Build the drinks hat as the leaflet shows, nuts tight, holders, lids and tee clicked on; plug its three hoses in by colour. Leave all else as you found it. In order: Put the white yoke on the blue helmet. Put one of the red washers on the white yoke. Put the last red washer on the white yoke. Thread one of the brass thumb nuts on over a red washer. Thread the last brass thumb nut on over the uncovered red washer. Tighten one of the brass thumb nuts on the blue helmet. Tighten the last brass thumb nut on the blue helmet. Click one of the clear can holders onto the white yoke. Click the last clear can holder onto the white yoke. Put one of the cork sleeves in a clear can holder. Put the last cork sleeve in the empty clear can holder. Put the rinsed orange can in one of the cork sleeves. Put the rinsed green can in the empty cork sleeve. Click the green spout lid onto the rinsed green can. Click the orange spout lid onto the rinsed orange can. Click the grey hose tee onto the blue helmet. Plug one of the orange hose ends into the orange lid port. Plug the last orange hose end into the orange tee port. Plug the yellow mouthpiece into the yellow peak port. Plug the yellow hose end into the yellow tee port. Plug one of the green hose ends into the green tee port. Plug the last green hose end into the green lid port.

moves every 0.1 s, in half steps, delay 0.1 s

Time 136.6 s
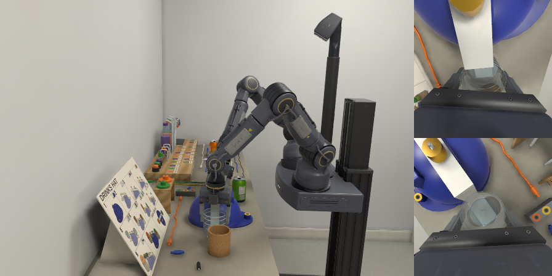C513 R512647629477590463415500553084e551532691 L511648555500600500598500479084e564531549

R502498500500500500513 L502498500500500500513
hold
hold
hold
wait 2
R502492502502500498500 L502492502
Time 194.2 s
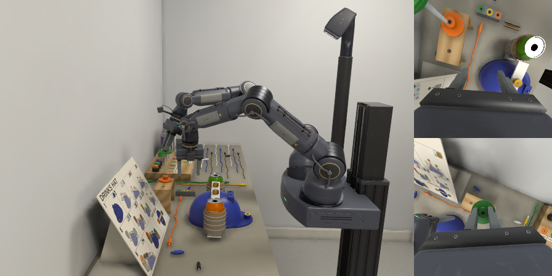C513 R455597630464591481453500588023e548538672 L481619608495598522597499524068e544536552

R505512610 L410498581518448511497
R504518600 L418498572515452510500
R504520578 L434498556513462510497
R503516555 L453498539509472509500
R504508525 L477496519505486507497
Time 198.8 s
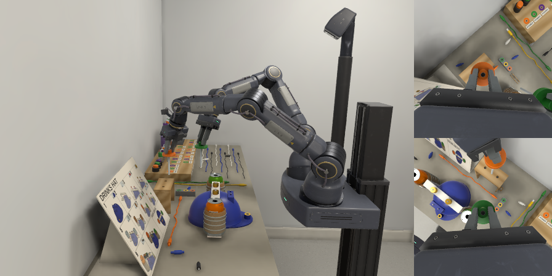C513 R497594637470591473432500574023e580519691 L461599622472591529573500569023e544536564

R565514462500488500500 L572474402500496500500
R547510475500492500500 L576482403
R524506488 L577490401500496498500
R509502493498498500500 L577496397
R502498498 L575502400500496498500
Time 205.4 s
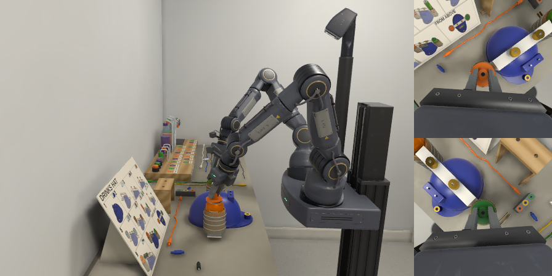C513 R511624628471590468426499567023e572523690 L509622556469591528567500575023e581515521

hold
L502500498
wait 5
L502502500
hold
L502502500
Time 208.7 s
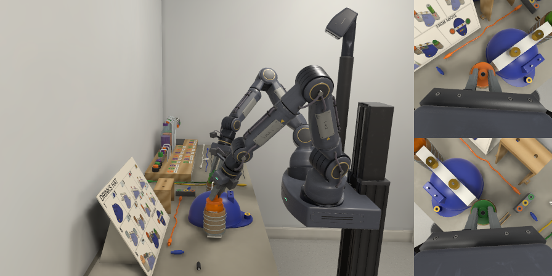C513 R511624628470590468426499567023e572522689 L510624556462587533567501575023e582517518

R500530500 L500530500
R500518502 L500518500
R500504502 L502506500
R500502500 L502502500
hold
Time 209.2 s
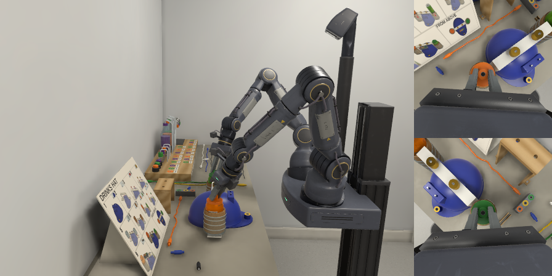C513 R511624628470590468426499567023e572523690 L510624556462587533567501575023e582517517

R502502500
hold
R502498500500500500500 L502498500500500500500
hold
hold
hold
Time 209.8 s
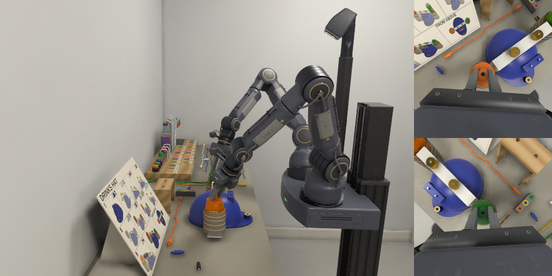C513 R511624628471590468426500567023e573522690 L509624556463587533567500575023e582516518

R502500500500500500513 L502500500500500500513
hold
hold
hold
R502498500 L502498500
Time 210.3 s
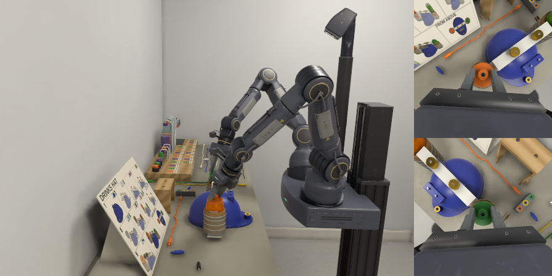C513 R511624628471590468426500567036e573522690 L509624556463587533567500575036e582516518

R502482500 L502484500
R502462500 L502466498
R497454504502502498500 L502444498
R493460509503506496500 L502430500
R481476517505514495500 L502436502
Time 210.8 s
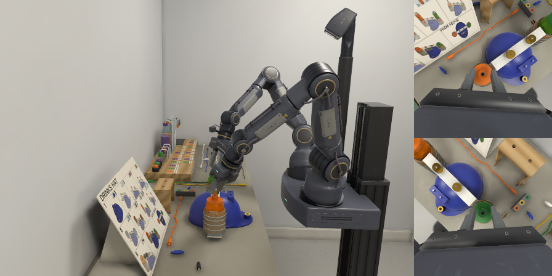C513 R510617629471591469426500568036e576521690 L510616556463587533567501575036e587514519

R470490526507522493503 L502448500
R451508539512534488500 L502472500
R435522552515546480500
R428536559514552476500 L500498500
R423548563512556474500
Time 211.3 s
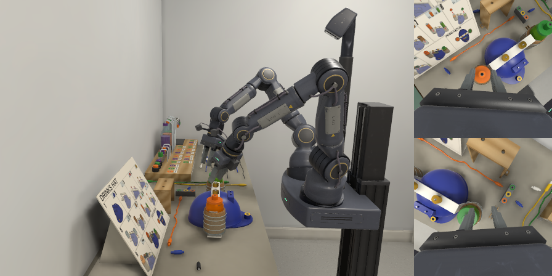C513 R498618638476596486449500586039e571522686 L510607556463587533567500575036e594511521

R430564558510554475500
R437578551508548477500
R446586544505542481500
R456586536503534484503e435586488
R467574527502526488500
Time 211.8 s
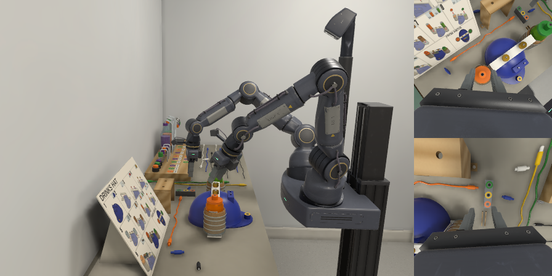C513 R481637651494600499489500599039e550538678 L509607556463587533567500575036e594511521

R478556521501518492500
R488528510501510496500
R497510504
hold
hold
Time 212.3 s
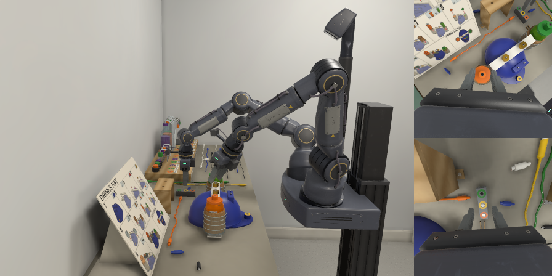C513 R477647655500600500501500600042e542550676 L510607556463587533567500575036e594511521

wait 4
L502498500
hold
hold
R502520500
R504542501 L502498500
R504554501
R502550500498500502500
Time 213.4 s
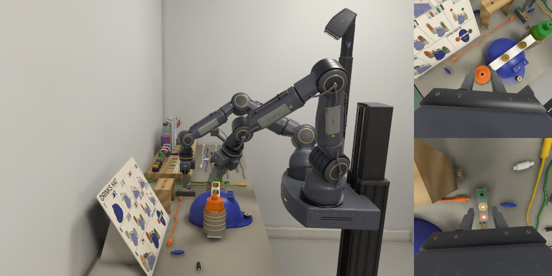C513 R477651655500600500501500600042e541553676 L509607556463587533567500575036e594511521

R502540500
R502528500
R502514500
hold
hold
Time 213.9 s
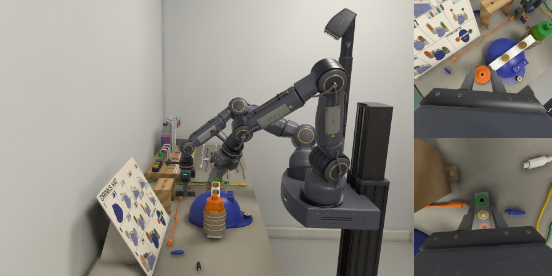C513 R477660654500600499501501600042e539558676 L509607556463587533567500575036e594511521

R502498500500500500460
hold
hold
hold
hold
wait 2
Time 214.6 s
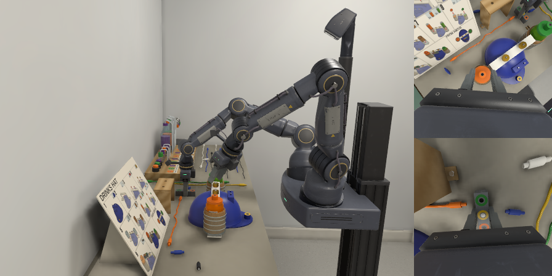C513 R477660655500600499501501600025e539558676 L509607556463587533567500575036e594511521

hold
R502474498500502500500 L503498484
R505446497500504500500 L502498464
R512426486500510500500 L501498445
R522418473500518500500 L502498439
R533406461500528500500 L500498447
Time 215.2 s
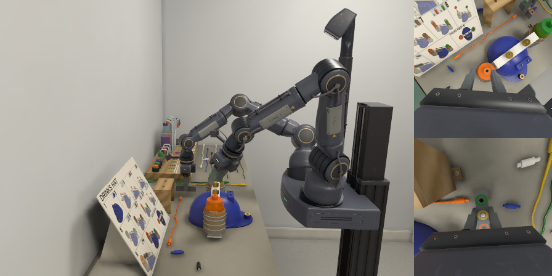C513 R478652653500600499504501600025e541552676 L509607549463587533567500575036e595511520

R540394454500534500500 L502498460
R543392446500538498500e544430479 L503500480
R546396442500540498500e544436479
R551408437500546500500e545442473
R558420430500552500500
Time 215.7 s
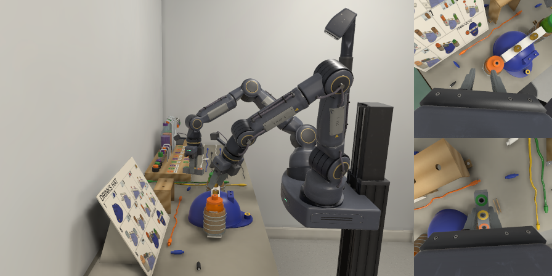C513 R487626641500600500534500594025e552533671 L509607541463587533567500575036e596512519

R563444425500554500500 L502498500
R563466421500556500500
R570490414500564500500
R576508407498570500500
R578524405498570500500
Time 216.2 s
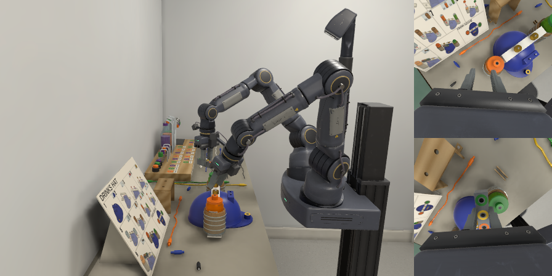C513 R503613621499600501575500566025e563521660 L509607541463587533567500575036e596512519

R576536405498570500500
R571548410500566498500
R563550423500558500500
R550542441500544500500
R537532459498532500500
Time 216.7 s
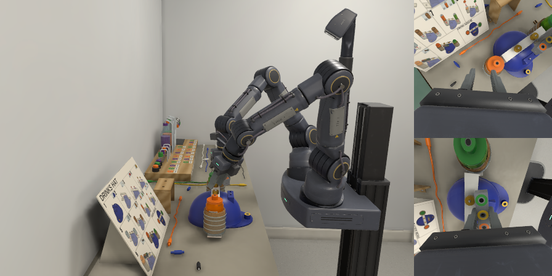C513 R522623597500600501599500513025e567519642 L509607541463587533567500575036e596512519

R520516479498518500500
R509504495
hold
hold
hold
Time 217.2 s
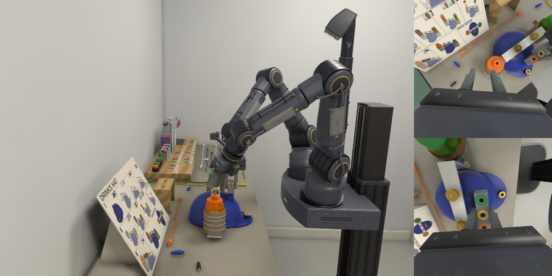C513 R527628592500600500600500497025e568519637 L509607541463587533567500575036e596512519

hold
hold
R500498502
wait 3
R504510503
R506522503500498502500
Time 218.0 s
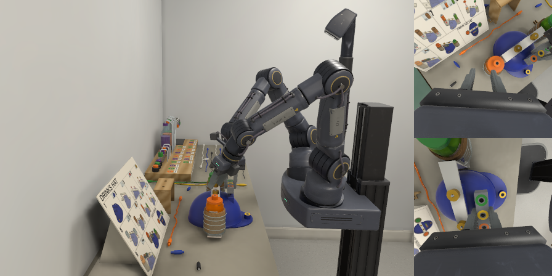C513 R527628592500600500600500497025e568520637 L509607541463587533567500575036e596512519

R506526503
R504522503e486510498
R504520503
R502522502
R502530502
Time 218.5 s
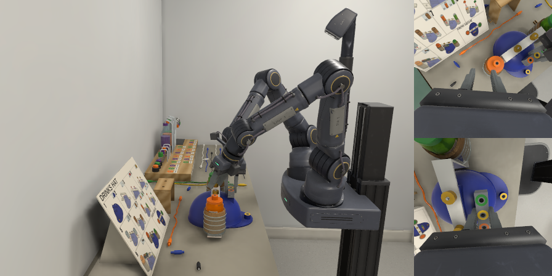C513 R527632592499600500600501498025e566521636 L509606541463587533567500575036e596512519

R502538502
R502538502
hold
R502528502
R502520502
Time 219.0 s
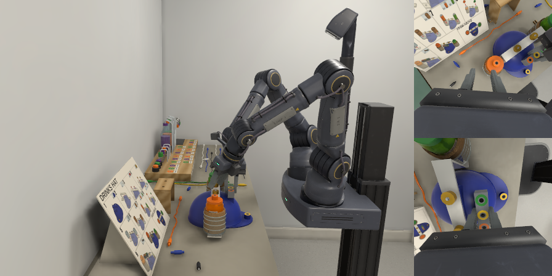C513 R527632592499600500600501498025e566521636 L510607541463587533567501575036e596512519

R502510502
R502504502
R502502502
hold
hold
R502498502
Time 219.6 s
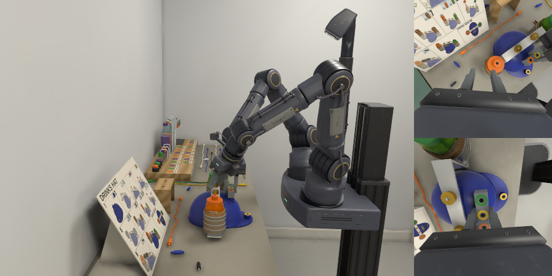C513 R527632592500600500600500498025e566521636 L509607541463587533567500575036e596512519

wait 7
R502498502500500500513
hold
hold
hold
hold
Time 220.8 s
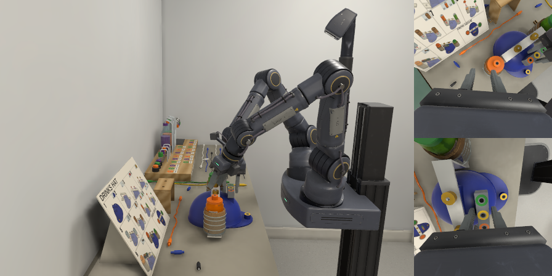C513 R527632592500600500600500498038e566521636 L509607541463587533567500575036e596512519

R504484501 L493506507495506495500
R502462500 L481518519489514490497
R504446501500498500500 L464534533484526485500
R508444501500494500500 L451548541477536480500
R514458502500488500500 L442558545469542477500
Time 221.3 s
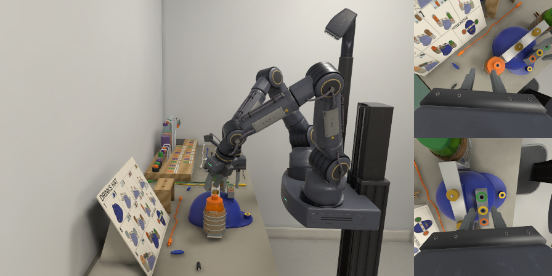C513 R527626592500600500600500499038e569519638 L505610544472591530574500567036e587515518

R520476501500480500500 L435562550465546478500
R534492501500468500500 L434566548460546482500
R546498501500456500500 L437568543458542485496
R548498502500454500500 L441572539454540487500
R542498501500460500500 L442576535451540488500
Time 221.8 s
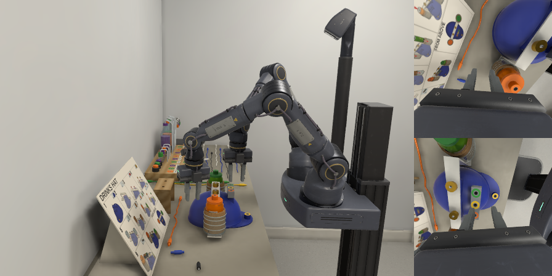C513 R533620592499600500598501517038e573515642 L490625554497600509593500537029e554530530

R526500500500474500500 L444576532451536492500
R512500500 L449574526452532496500
L458560520458526499500
L471544514470518499500
L485526508482510501500
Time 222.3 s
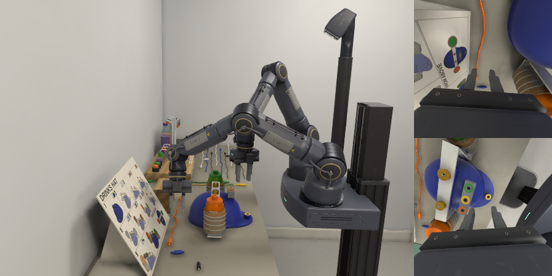C513 R540620592499600500591501541038e575514644 L474646563502593464600500504029e535551557

L496512501492504501500
hold
hold
hold
L502498500
B500502500
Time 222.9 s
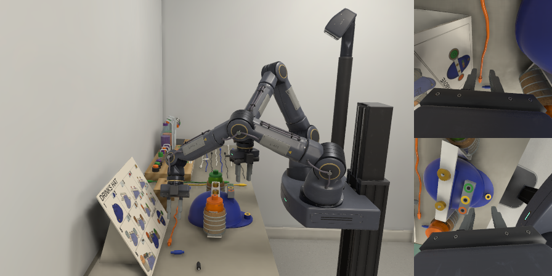C513 R540620592499600500591500541038e575514644 L472650564500590456600499499029e533557563

B500511500
B500527500
B501540500
B501545500
B500540501
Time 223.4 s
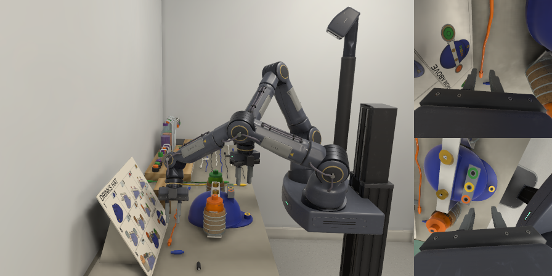C513 R539620580499600500591501541038e574514634 L471650552500590456600499499029e533557553

B500524500
hold
hold
hold
hold
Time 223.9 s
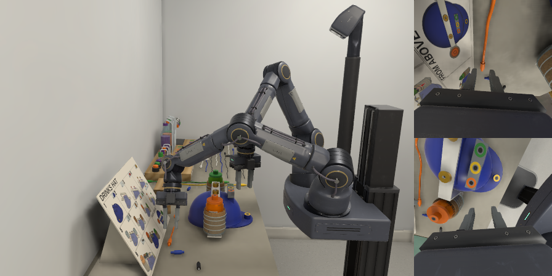C513 R538620572499600500591500541038e574514624 L471650544500590456600499499029e532557542

hold
hold
hold
hold
L501514492
L501530484
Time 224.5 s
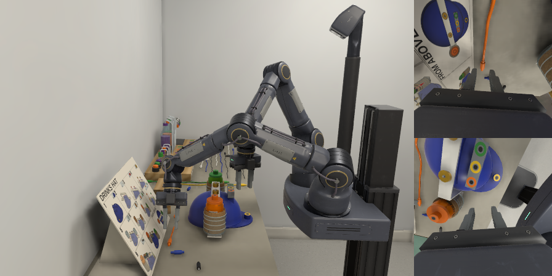C513 R539620572499600500591500541038e574514623 L471650543500590456600499499029e532557542

L501540480
L499538482502500502500
L501532484
L502520490
L503508496
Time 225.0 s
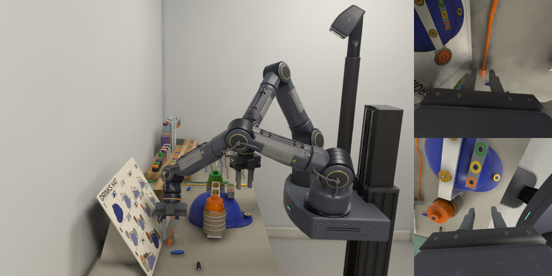C513 R539620572499600500591500541038e574514623 L470659539500590456600500499029e530561540

hold
hold
L502498500500500500471
hold
hold
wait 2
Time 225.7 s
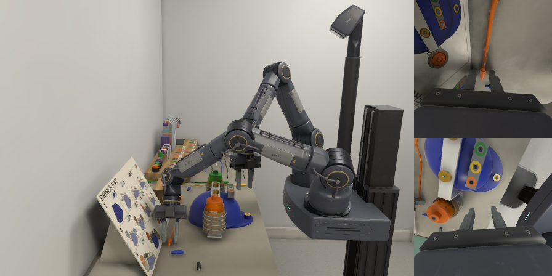C513 R539620572499600500591500541038e574514623 L471660538500590456600500499025e530562540

hold
hold
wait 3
R479498507502504500500 L502476490
R451498514504510503497 L501454480
R419500524506516503500 L500446464
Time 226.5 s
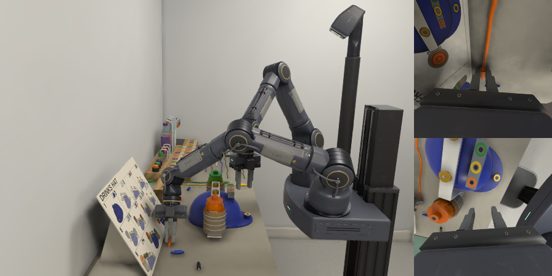C513 R537620572499600501592500540038e573514623 L471659538500590456600500499012e531561540

R400500531508518503500 L500456451
R387498533508520503500 L499470433
R387498533508520503496 L500482421
R394502532508520503500 L500488411
R402510529508520501500 L498490409
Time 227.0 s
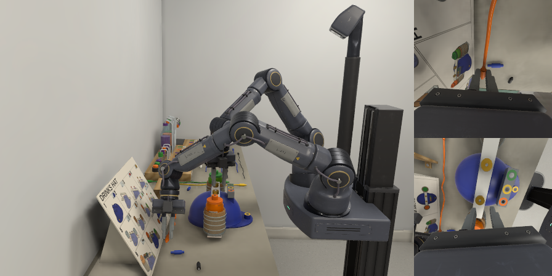C513 R514620578498600506596500526031e563521620 L470650526500590456600500499012e533553531

R408526528508518501500 L498492409
R411546526506516503500 L499490407
R415566525506516503500e436584484 L498490409
R419582526506516501497 L500490411
R430588521506514501500 L500492425
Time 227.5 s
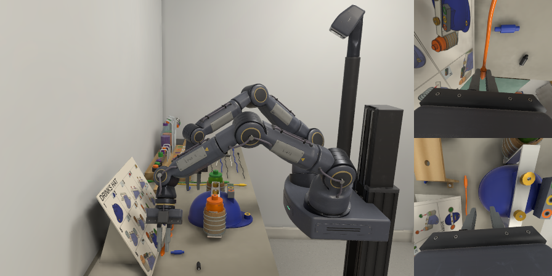C513 R487629585499599514600500509031e549538614 L469648499500590456600500499012e536552518

R440584519504510503496 L501492443
R457566515502508502500 L501494470
R472546512502506502500
R485524506
hold
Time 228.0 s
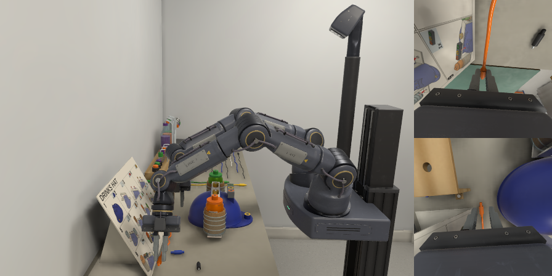C513 R472648590501599517600500499027e538560611 L469647486500590456600500499012e537552512

hold
hold
hold
hold
L503496505
hold
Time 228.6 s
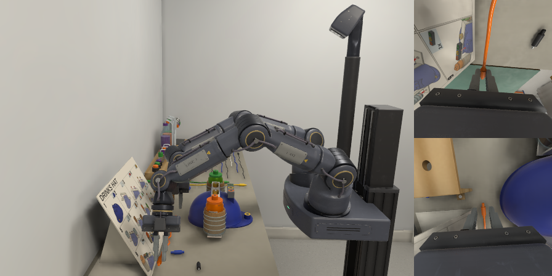C513 R471649590500598517600500499027e538562610 L469647486500590456600500499012e537552512

L502496502
hold
hold
hold
R503516492
R502536486500502500500
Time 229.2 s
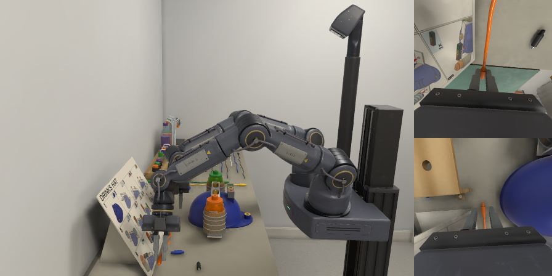C513 R471649590500598517600500499027e538562610 L469647487500590456600500499012e537552512

R503544484
R502540490500502500500
R501534496
R502526500
R502512502
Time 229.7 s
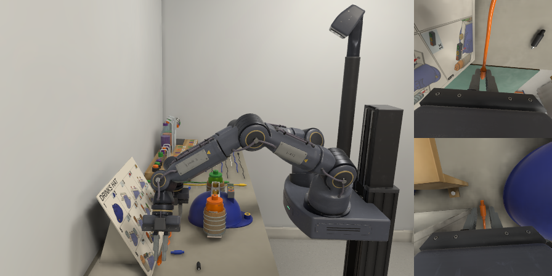C513 R471660586500598518600500498027e536570607 L469647487500590456600500499012e537552512

R504508503
hold
R504498503500500500473
hold
hold
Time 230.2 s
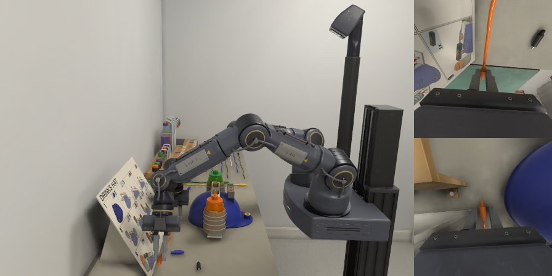C513 R471661587501598518600500498027e536572607 L469647487500590456600500499012e537552512

hold
R502498500
hold
hold
hold
R512476500492502501500 L506478515506502501500
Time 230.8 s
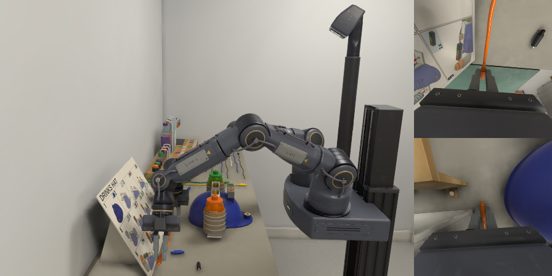C513 R471661586501598518600500498012e536572607 L469647487500590456600500499012e537552512

R523450496486502500500 L512454528514504500500
R536420492478502500500 L517428543522508500500
R545406487473502502500 L520416552527510498500
R547392485469504501500 L521402560531510497500
R551390486467504501500 L522400564533510497500
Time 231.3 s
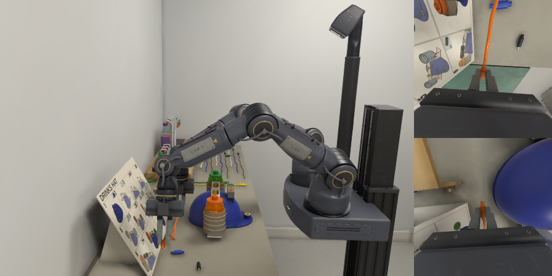C513 R477647585500600504600500496012e540552615 L472634494498595469600500494012e543542509

R554396490464504500500e543414584 L525406569535512495500
R560400493461504502500e550422593 L531412574537514494500
R565414498457506503500 L536426579542516492500
R570430503455506503500 L540442581546516491500
R575452512451504502500 L545464584549516487500
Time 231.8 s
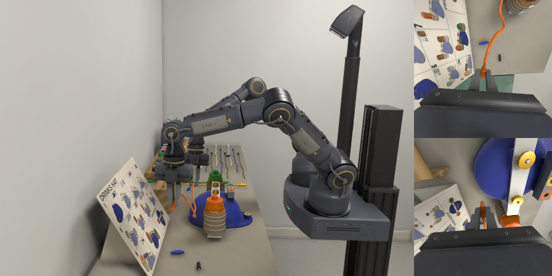C513 R492621582497596471600500492012e553529636 L478611512500600502598500482012e554532503

R578468518447504504500 L551480589551518486500
R586484522442506507500 L560496595555520482500
R588494520438508508500e543528636 L566506596558520481500
R581504513436508510500e525560634 L570514592560522477500
R570512503434508510500e506600639 L573518587561522473500
